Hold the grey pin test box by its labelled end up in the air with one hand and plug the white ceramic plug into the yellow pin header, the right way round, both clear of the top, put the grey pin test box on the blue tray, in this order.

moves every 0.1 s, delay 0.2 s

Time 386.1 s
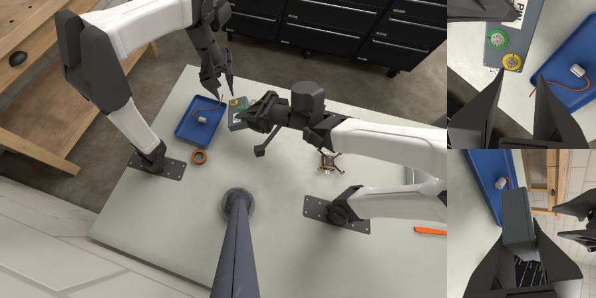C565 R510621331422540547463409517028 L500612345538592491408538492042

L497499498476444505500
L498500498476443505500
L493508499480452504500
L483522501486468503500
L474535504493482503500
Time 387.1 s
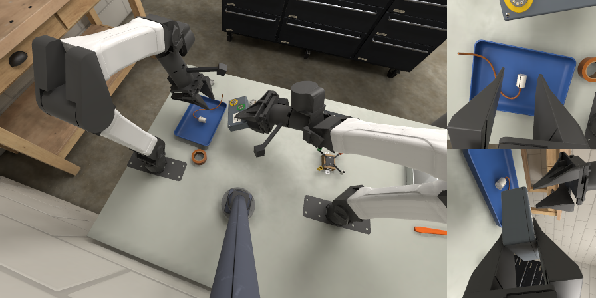C565 R510621331422540547463409517028 L488625348536593492463506407042

L482525502499496501500
L490515501499498501500
hold
L497505499
hold
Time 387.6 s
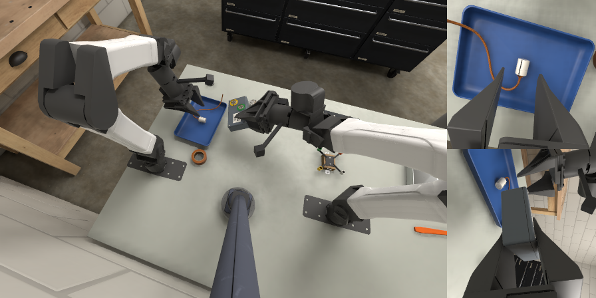C565 R510621331422540547463409517028 L479637350535593494469505405042

L497508499499501501500
L498514499500503501500
L497520498500504501500
L497524498
L497524498499502501500
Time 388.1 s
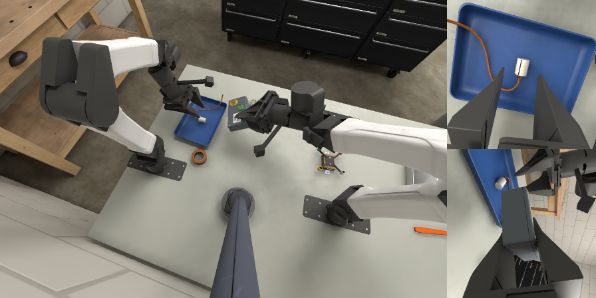C565 R510621331422540547463409517028 L479639350535593493468505406042

L497522498
L497520499499501501500
L498517499
L498513499
hold
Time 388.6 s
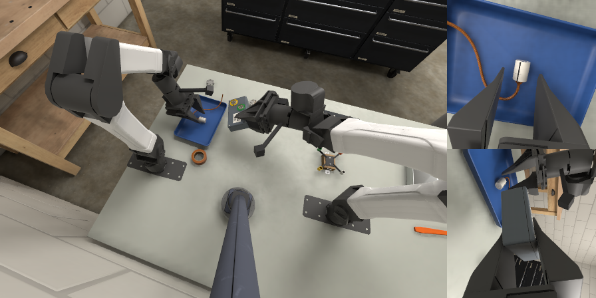C565 R510621331422540547463409517028 L478647349535593491465504406042

hold
hold
L498504499499500501460
L498504499499500501460
L498504499500500501465
hold
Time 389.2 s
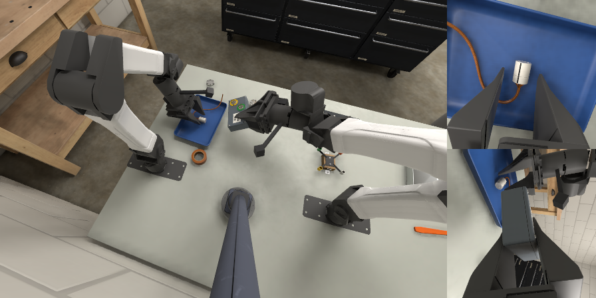C565 R510621331422540547463409517028 L478649349535593491465504406035

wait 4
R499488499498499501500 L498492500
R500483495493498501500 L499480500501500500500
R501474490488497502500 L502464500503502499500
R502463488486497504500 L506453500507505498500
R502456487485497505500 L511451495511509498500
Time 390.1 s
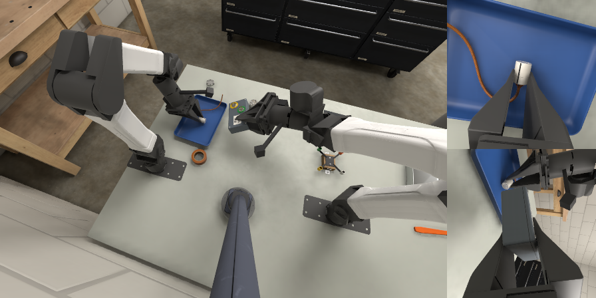C565 R511623329423546544461411523028 L478648348534593489465502406018

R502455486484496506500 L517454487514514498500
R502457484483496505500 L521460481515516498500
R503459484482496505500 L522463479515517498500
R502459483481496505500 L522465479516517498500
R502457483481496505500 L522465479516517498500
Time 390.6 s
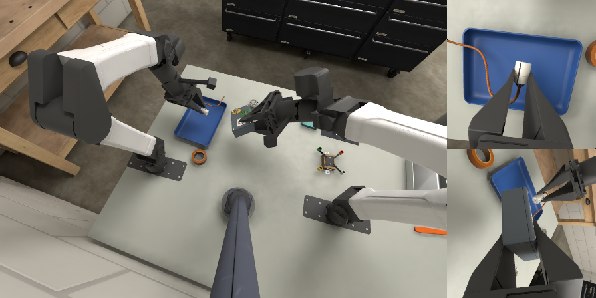C565 R513614322422557525459422547028 L483630345536593498453516413018

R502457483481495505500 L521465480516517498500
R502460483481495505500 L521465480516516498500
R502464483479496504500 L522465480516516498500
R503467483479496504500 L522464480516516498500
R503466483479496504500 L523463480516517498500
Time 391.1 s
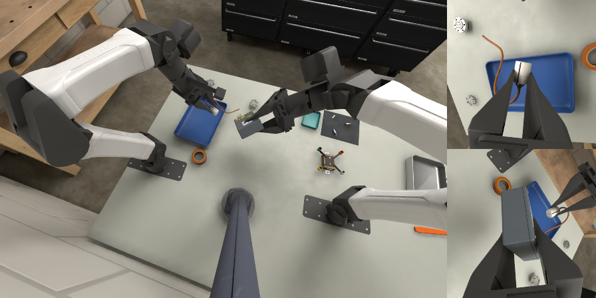C565 R516603314421561505456438565028 L492618337539592508436533431018

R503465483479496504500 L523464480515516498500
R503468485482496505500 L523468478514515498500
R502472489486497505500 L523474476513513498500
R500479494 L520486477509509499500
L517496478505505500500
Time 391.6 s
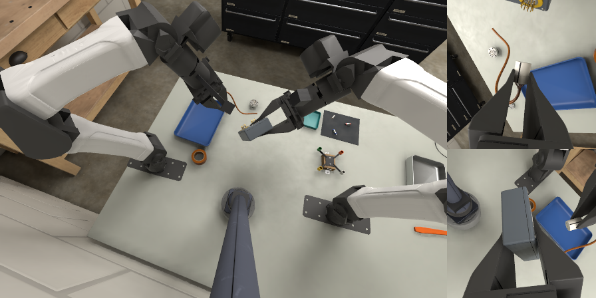C565 R518593305422559479452464580028 L502602327545587519422549461018

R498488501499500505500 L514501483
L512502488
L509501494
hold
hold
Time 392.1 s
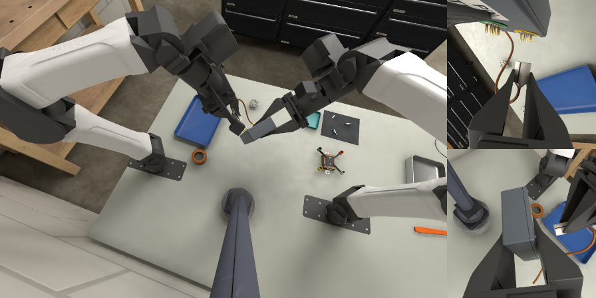C565 R519591303422557474451470582028 L508600319546586521419551472018

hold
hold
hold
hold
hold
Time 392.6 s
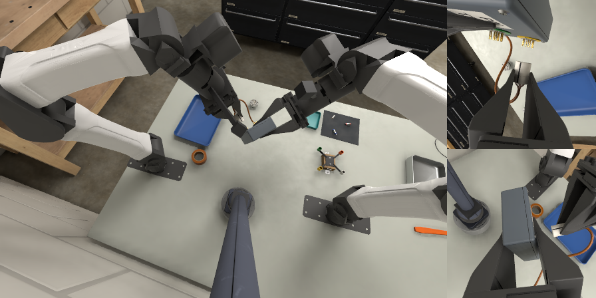C565 R519591304422557474451470582028 L509600318547585522419552472018

hold
hold
hold
hold
hold
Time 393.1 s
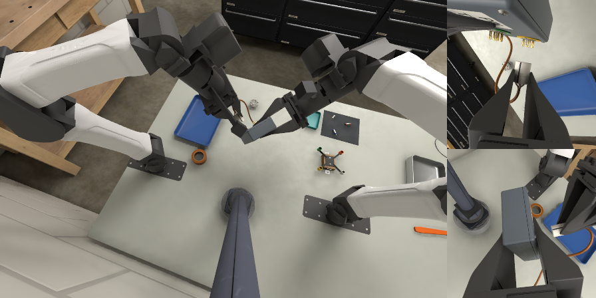C565 R519591304422557474451470582028 L509600318547585522419552472018

L503502497499502498500
L504501494498504496500
L505500492498506494500
L504497491498506493500
L503497493
L502497496499503496500
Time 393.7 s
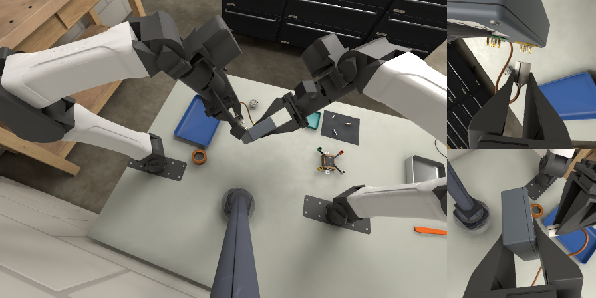C565 R519591304422557474451470582028 L510601317549585519419552473018

hold
hold
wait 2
R497487502501500506500 L501499500500500499500
R496486503502500507500 L501498500499499499500
R496486504503500508500
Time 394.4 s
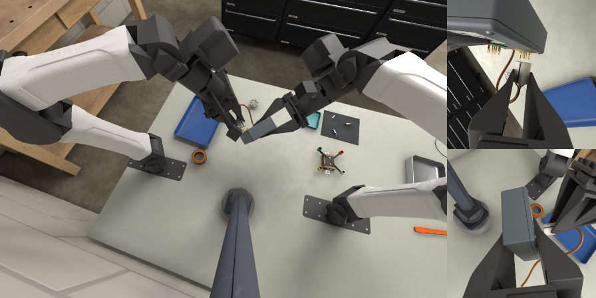C565 R519591304422557474451470582028 L510600315554583515421556476018

R496486505 L501499498498500499500
R496485506505500508500 L502499494497501499500
R495482508507500510500 L502499490496503499500
R495482508 L502500491
R495483508
R495483508
hold
R495482509508499510500 L502500490496503499500
R494478513512500512500 L504502481494505500500
R492474517517500515500 L506505472491508501500
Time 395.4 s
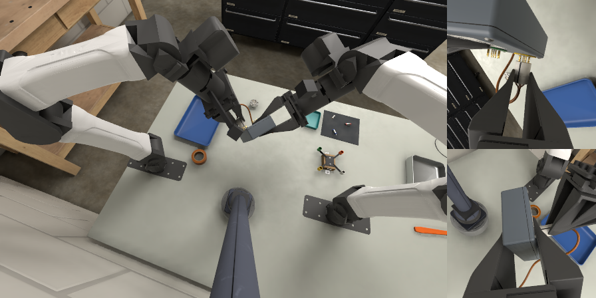C565 R518590304421556475452468581028 L511600314554583515421556475018

R490468523522500518500 L507505465488511501500
R488462528528499522500 L507505458485514500500
R487456534533499525500 L506504452482517500500
R486449538539499528500 L506503445478519500500
R485443542544499531500 L505503439475522500500
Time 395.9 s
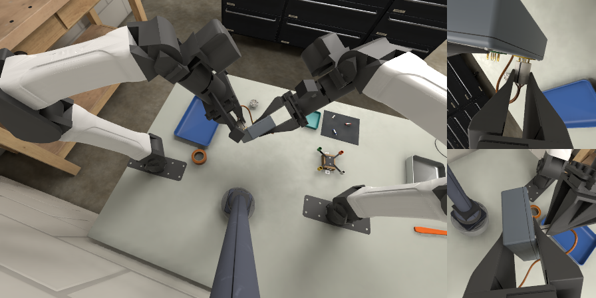C565 R518589304420555475452467582028 L511600313553583514421555475018

R484436546550499534500 L504501432472524499500
R485429548555498537500 L502499426469526499500
R485423551559498539500 L501499421466528499500
R485422551560498539500 L500498420
L500499420466529499500
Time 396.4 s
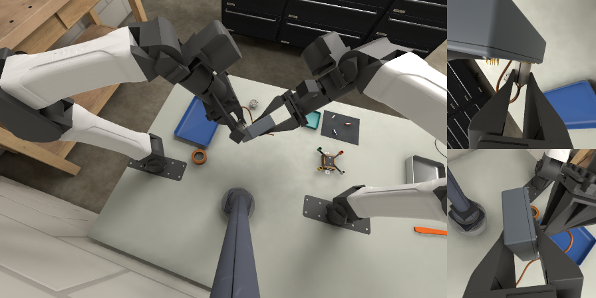C565 R518588305419553477454464581028 L512601312553584513420555475018

hold
R485426550557497537500 L500500421467528499500
R485432547552498535500 L501500427470526499500
R486440544546498531500 L502501435473524500500
R487447540540498528500 L502502443477521500500
R488455536535499525500 L503501450480518500500
R489462531529499522500 L503502458484516500500
R490468526523499518500 L503502466487513500500
R492474520517499515500 L503502474490510501500
R494481514512500511500 L503503482493508502500
R496486508506500507500 L502502489497505502500
R498491503501499504500 L500501497500502501500
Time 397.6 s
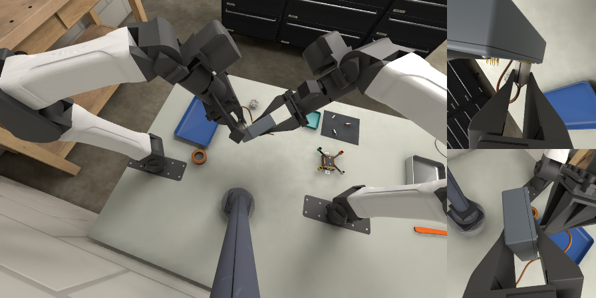C565 R518589304419554477453464580028 L512600312554583514421556474018

R500495496495499501500 L498499505504499501500
R502498492492499498500 L497499511506497502500
R500494496495500501500 L499499506503499501500
R499491501499500504500 L500499500501501500500
R498490502500500505500 L500498498500502500500
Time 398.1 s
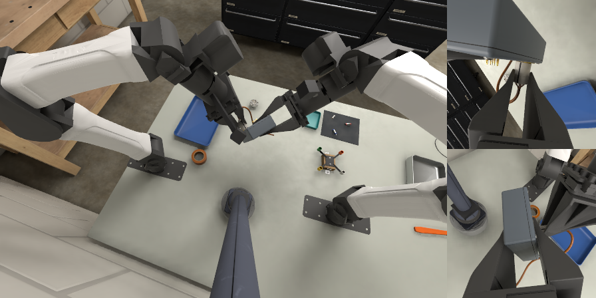C565 R519590304421556475451467581028 L512601313552584516420555475018

hold
L500499499
hold
L500499500501501501518
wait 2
L500498500500501500500
L499497499
L496492499
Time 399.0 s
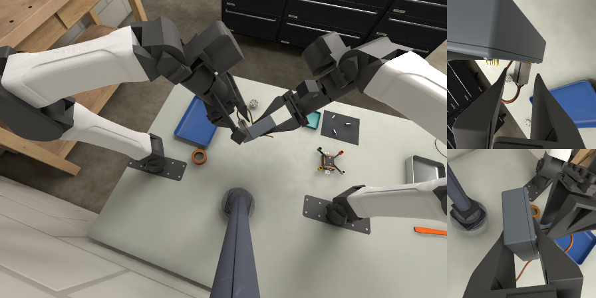C565 R519590304421556475452467581028 L512601313552584515420554475036

R498490501 L494486500500501499500
R498490501501500505500 L495482502496502498500
R500491499502499504500 L499482505491504496539
R506495488503498503500 L508492510486507496500
R513501475504498501500 L519504513481509497500
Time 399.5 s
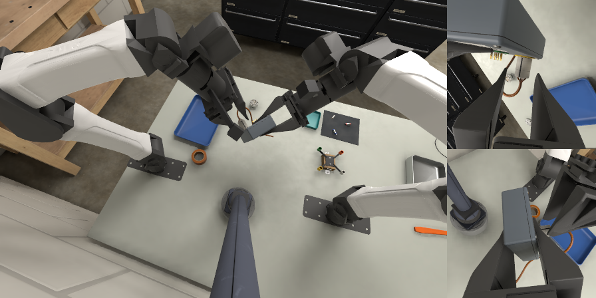C565 R519590304421556475452467581028 L511598313553584514420554475036

R521509460506497499500 L526512517479510497500
R527515453508496497500 L529512519479510496500
R529519457512496498500 L529512522479511495500
R529521467516496500500 L529513523479511495500
R525519486519497503500 L530515524479510495500
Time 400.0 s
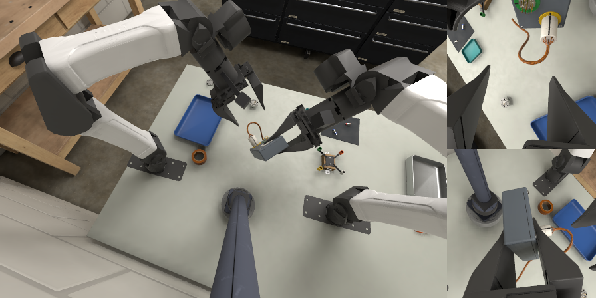C565 R527595292424561477447463577028 L518600319556581482418550470075

R520515505521498505500 L529515524479510496500
R513511520522499507500 L524513520482509497500
R509508529523499509500 L518510516485507498500
R507505533523499510500 L510506509
R505503536523498511500
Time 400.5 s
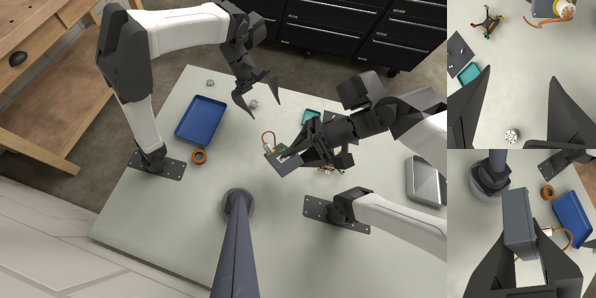C565 R535603289424565490445446564028 L529606327555569453417546469075

R505502536523498512500
R505502534522498512500 L501500502498500499500
R504501529519498511500
R502499523515498509500
R500497515510498507500
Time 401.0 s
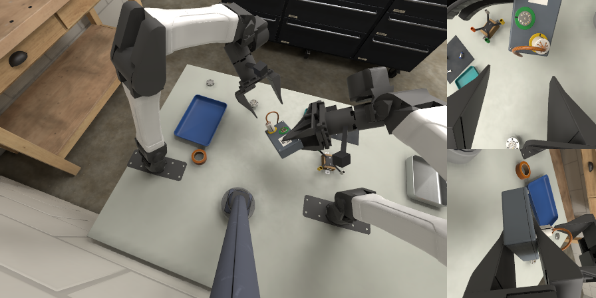C565 R539608305418556510452422540028 L531608329554565447416544469075

hold
hold
hold
L506505498
L510509494499501499500
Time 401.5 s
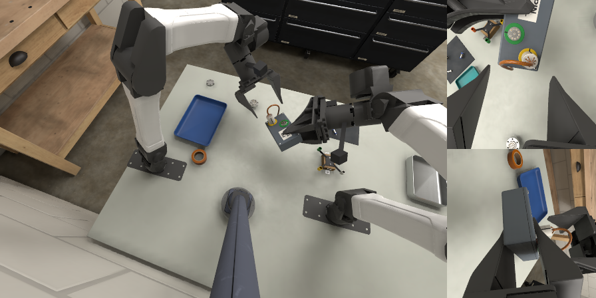C565 R540609310416552515454417532028 L531608329554565447416544468075

L513513491
L513516486499501500500
L512519484
L511519486
L509518489499500502500
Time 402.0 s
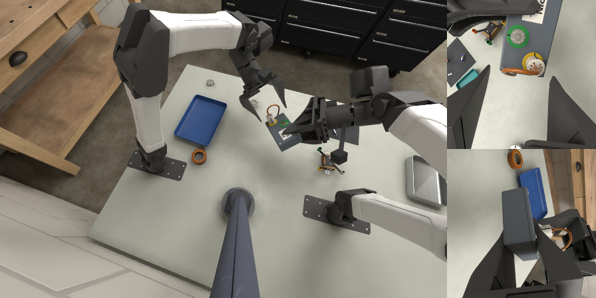C565 R540609310416552515454417532028 L536611326555565447417546469075

L506514492
L504511495
L502509497499500502500
hold
L500507499499500502460
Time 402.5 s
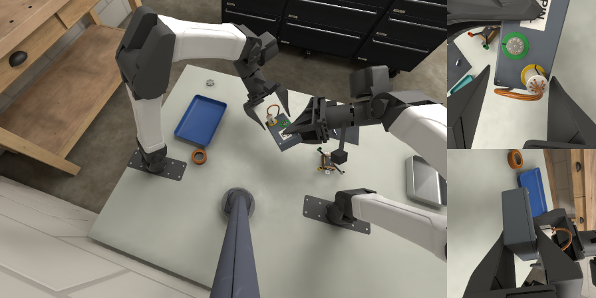C565 R540609310416552515454417532028 L539615323555564446416545469075

L500506499500500502460
L500506498500500502460
L500506499500500502490
L500506499500500502490
L500506498500500502490
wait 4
R498493501503499505526
hold
L500505498
